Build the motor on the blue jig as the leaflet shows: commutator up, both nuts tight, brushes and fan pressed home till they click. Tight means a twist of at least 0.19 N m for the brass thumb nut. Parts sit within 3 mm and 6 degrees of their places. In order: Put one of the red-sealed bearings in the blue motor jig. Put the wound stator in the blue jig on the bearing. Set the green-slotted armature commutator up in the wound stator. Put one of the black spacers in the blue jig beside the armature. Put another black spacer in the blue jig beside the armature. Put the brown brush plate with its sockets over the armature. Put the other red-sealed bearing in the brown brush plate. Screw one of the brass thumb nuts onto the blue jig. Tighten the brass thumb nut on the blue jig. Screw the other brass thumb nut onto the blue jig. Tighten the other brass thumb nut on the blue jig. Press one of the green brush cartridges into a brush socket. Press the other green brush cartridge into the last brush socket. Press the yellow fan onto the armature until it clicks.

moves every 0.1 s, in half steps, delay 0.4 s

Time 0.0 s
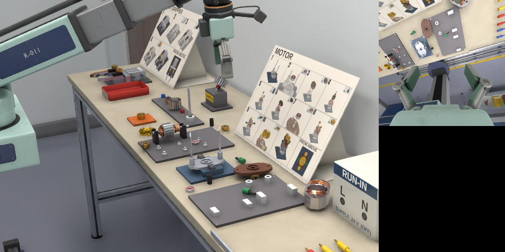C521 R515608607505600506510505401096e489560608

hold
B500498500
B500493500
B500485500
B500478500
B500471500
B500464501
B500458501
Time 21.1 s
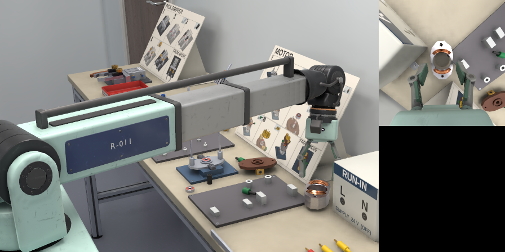C521 R569673597489595471405498531065e556617598

R497526492
hold
hold
hold
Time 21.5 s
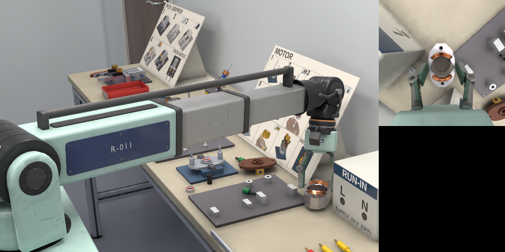C521 R568680595489595472405498531065e555623596

hold
R500500500500500500460
R500500500500500500460
R500500500500500500460
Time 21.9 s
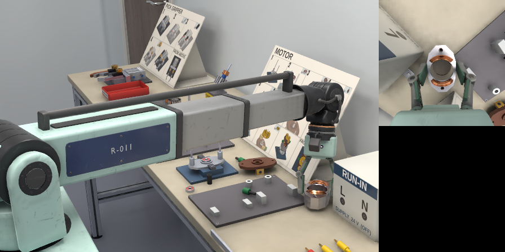C521 R567682594489595472405498531065e554625595

hold
R500500500500500500490
R500500500500500500490
R500498500500500500490
R498482500
R494466503500498500500
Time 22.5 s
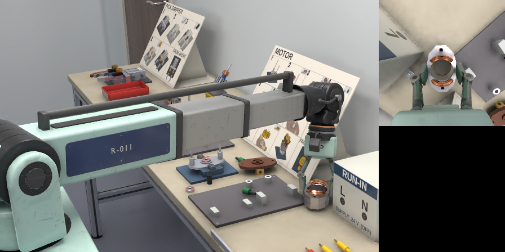C521 R567682594489595472405498531058e554625595

R480450515500488500500
R461444529500478500500
R447446541500466500500
R442450548500458500500
R441458546500452500500
R443464544500450500500
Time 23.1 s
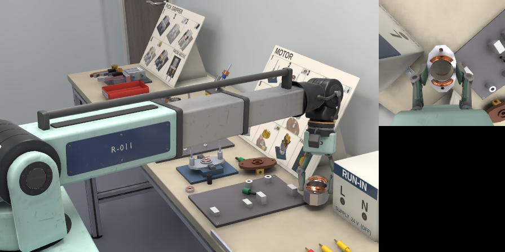C521 R567679595489595472404498529058e553622595

R445468543500448500500
R448470539500450498500
R452474538500450498500
R454474536500450500500
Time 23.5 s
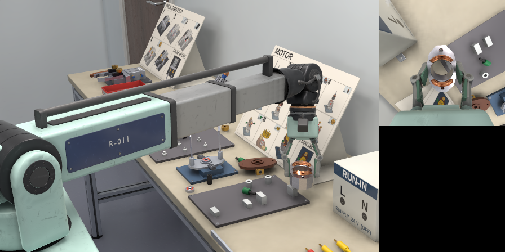C521 R558672602495595470400498509058e542616602

R456474536500448500500
R456474536502448500500
R456476534502448500500
R456476534502450498500
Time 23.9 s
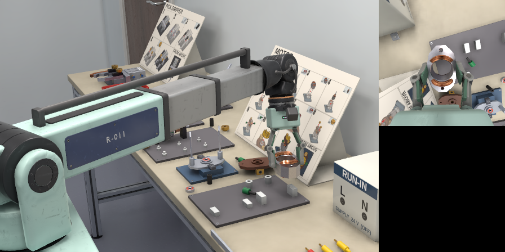C521 R550667608504595470402498481058e530612607

R458476532500450498500
R458476534500450500500
R458478534500448500500
R458478534500448500500
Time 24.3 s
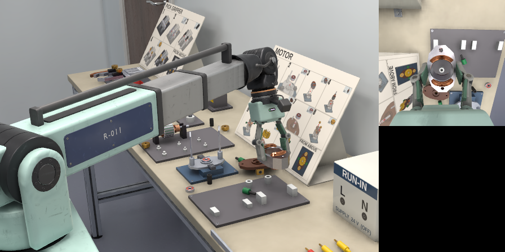C521 R543664614513596473411499453058e520609610

R458476534500448498500
R458476532500450498500
R458476534502450500500
R458476534502450500500
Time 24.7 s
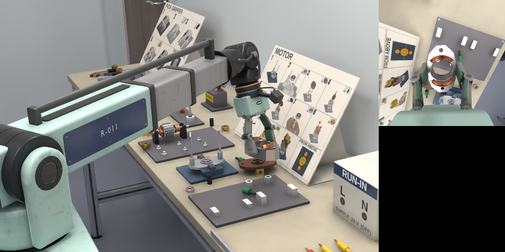C521 R536661619520596478428499431058e510607612

R456476534502448500500
R456476534500448498500
R454476534500448498500
R452474536500448500500
